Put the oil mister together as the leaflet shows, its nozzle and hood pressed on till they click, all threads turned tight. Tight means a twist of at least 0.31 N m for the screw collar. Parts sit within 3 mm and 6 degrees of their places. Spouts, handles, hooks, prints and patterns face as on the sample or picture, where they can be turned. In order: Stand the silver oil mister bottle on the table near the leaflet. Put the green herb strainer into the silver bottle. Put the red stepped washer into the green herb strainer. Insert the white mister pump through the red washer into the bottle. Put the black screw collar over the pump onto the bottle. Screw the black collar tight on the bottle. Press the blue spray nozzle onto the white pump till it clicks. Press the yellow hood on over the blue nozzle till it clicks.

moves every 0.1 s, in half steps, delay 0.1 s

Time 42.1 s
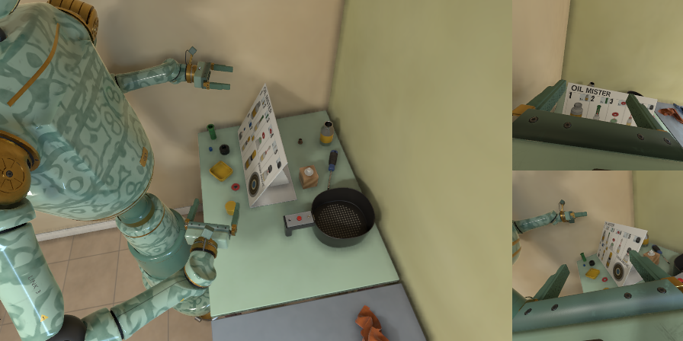C555 R459691355512512599599504487110e402649262 L464681482598518496498489401110e344660456

hold
L503500497501502499500
L514500486507506499500
L533500465517514498500
L554498440528522492500e542516509
L572494419541530488500e559520513
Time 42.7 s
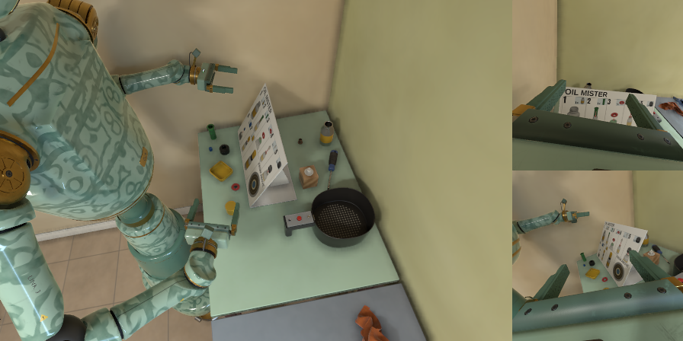C555 R459691355512512599599504487110e402649262 L469681476598517490490499401110e347662456

L584488400553540483500e576520513
L590482383563546476500e589518515
L590474369571550470500e599512516
L585470366577550462500e604504519
L576466366583552454500e610496519
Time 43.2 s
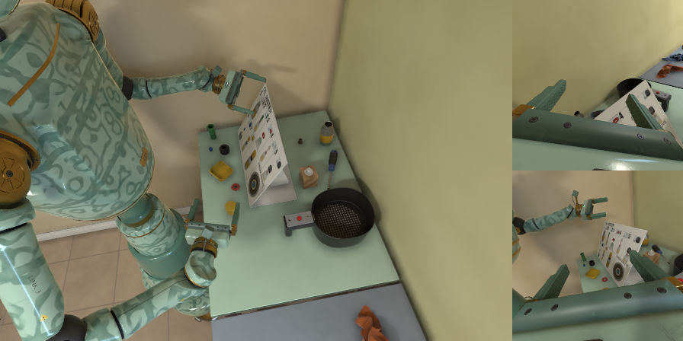C555 R459691355512512599599504487110e402649262 L491678449592511462462549422110e369667459

L561468375583552451500e604488519
L550470388582550449500e600480518
L540476406573544449500e590476516
L531480423566540450500e579472516
L522486442557534456500e566472514
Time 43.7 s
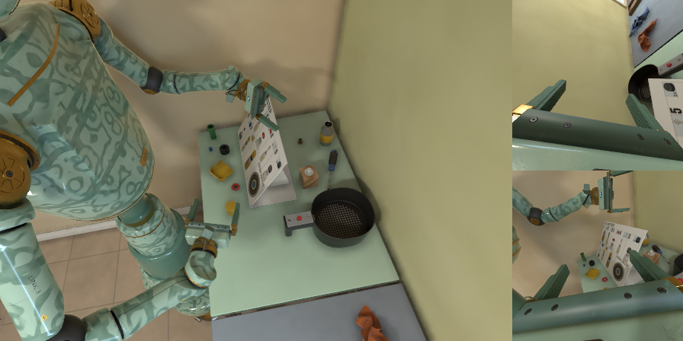C555 R459691355512512599599504487110e402649262 L508669414569515429484599505110e397663464

L515490461546528464500e551476512
L509494475532520475500e535482508
L505496487519510488500
hold
hold
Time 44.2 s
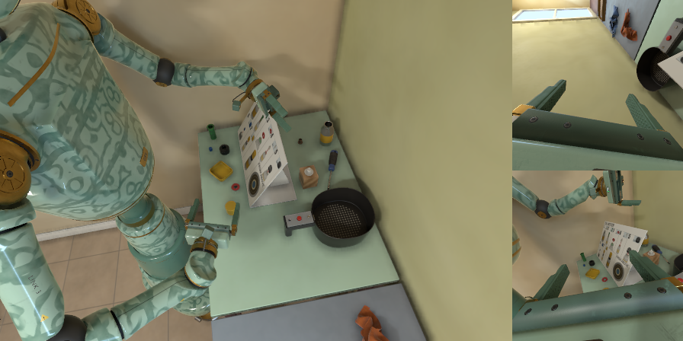C555 R459691355512512599599504487110e402649262 L512667406560523423512592537110e409658466

hold
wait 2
L500498497503502497500
L503498492510508490500
L507498485520514483500e523486503
L512496480530518474500e532478508
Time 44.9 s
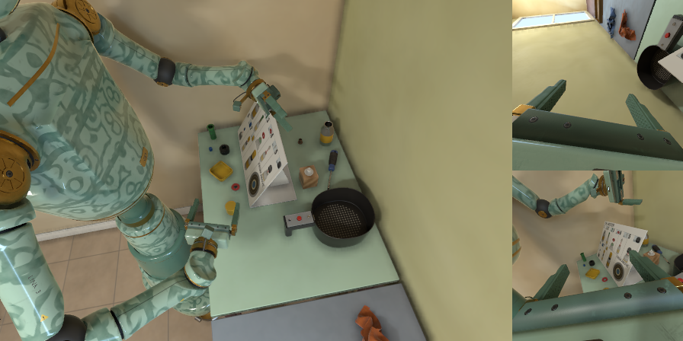C555 R459691355512512599599504487110e402649262 L512667405557524422518589541110e410658466

L515496480540524467500e539472509
L515496480549532459500e548464509
L519496485556536452500e555454511
L524496493565542446500e559444513
L528496509570546443500e559436513
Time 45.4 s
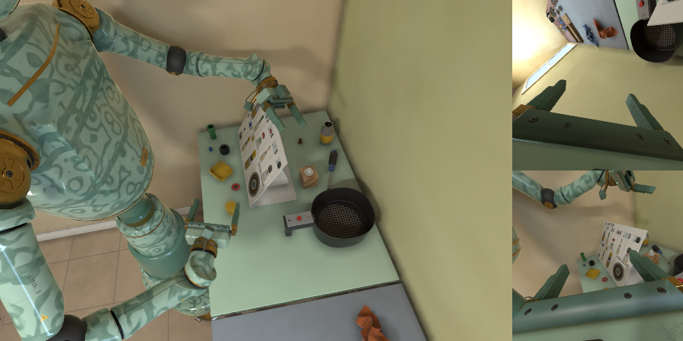C555 R459691355512512599599504487110e402649262 L517666400547540421562549562110e422649468

L533494526578552439500e558428514
L539490546580556439500e555420514
L545484567583558439500e551414515
L548474587586560442500e544408516
L549462606589560448500e535406516
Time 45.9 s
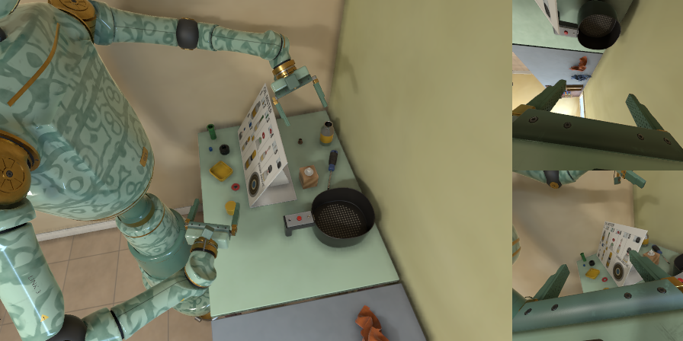C555 R459691355512512599599504487110e402649262 L527665410541566437591472530110e438628472

L546448620587556458500e527410513
L544434635587556464500e520406515
L537426639581552472500e510408516
L528418639577546479500e507416513
L520414633571538487500e498424510
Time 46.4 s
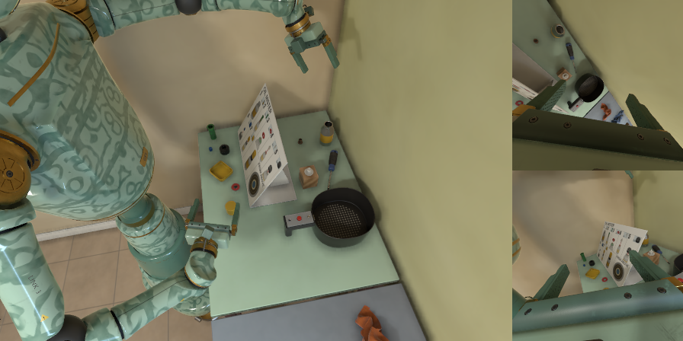C555 R459691355512512599599504487110e402649262 L540647448547586482563452438110e444603476

L510414623562532493500e496436510
L503418610555528497500e493440507
L498430593545522498500e490454510
L494444572534514501500e490468507
L495460549524510502500e496474501
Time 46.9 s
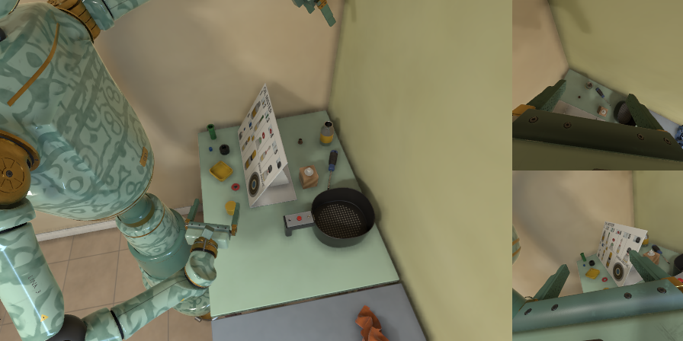C555 R459691355512512599599504487110e402649262 L542626479551585513539491408110e442586479

L497476528514506500500
L498488510506502500500
L499498501
hold
hold
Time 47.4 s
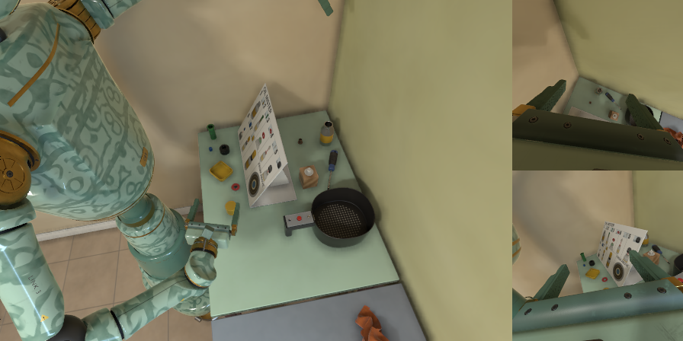C555 R459691355512512599599504487110e402650262 L541621484551584519535500406110e441582480

R511490495497502500500
R527480488493504501500
R549466478489508503500
R566456470484510504500
R574448465482512504500
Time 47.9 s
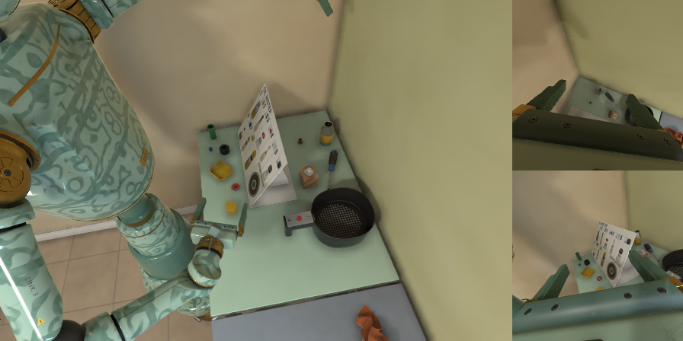C555 R467685351516519597598505482110e405646259 L541621484551584519535500406110e441582480

R580444462480514505500
R581442461480514505500
R583442462480512505500
R580444462480512505500
R580444462480514505500
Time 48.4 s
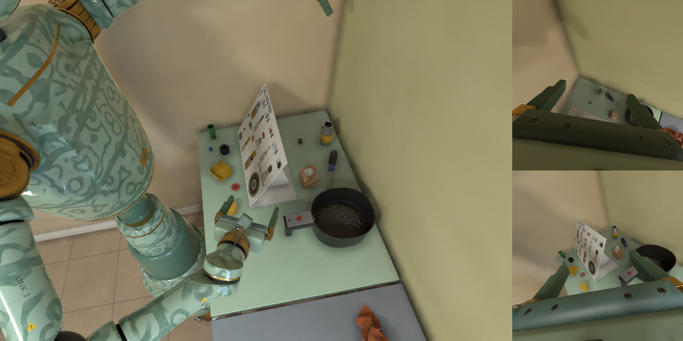C555 R489670341526538589595505470110e417630253 L541621484551584519535500406110e441582480

R576446463482514504500
R570450466483512502500
R553460474487508504500
R534474484491506503500
R517488492
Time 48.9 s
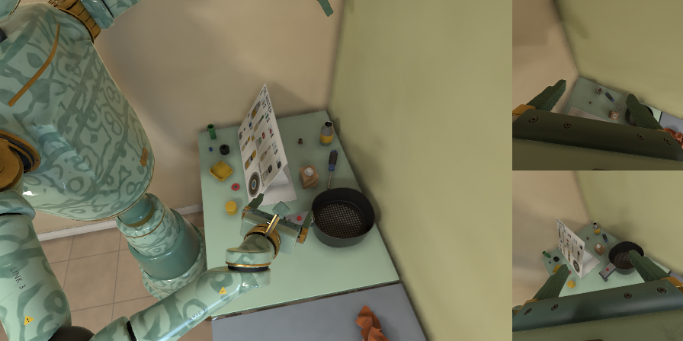C555 R506658333532551580592504461110e427618253 L541621484551584519535500406110e441582480

R503496497
hold
hold
hold
hold
B500499495
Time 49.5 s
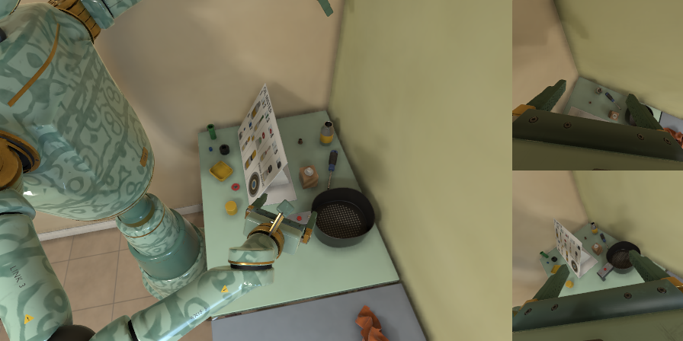C555 R509657332534552578591503459110e428617253 L541621484551584519535500406110e441582480

B498495481
B496491463
R499500493500500500500 B495489452
B495490453
B496492464
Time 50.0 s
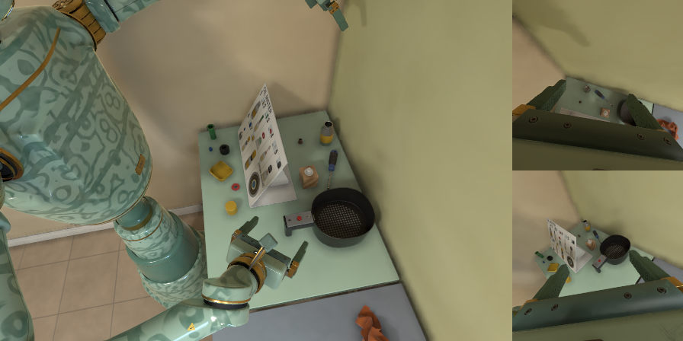C555 R501657312542552574586503449110e415617246 L552621460553584513524500403110e450582469

B498496482
hold
R501498508
hold
hold
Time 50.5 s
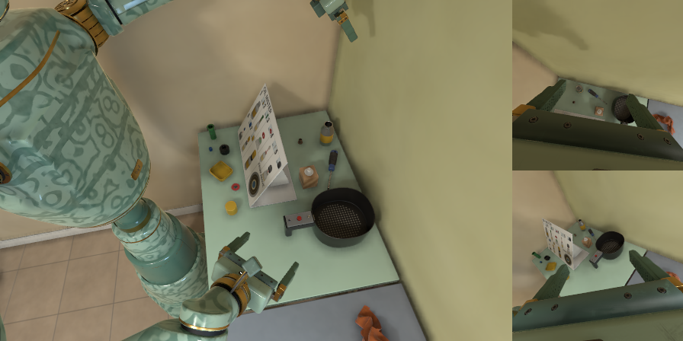C555 R498657306546553572583503445110e405617241 L555622451553584511519500402110e455582462

hold
hold
hold
hold
R500502500 L500502500
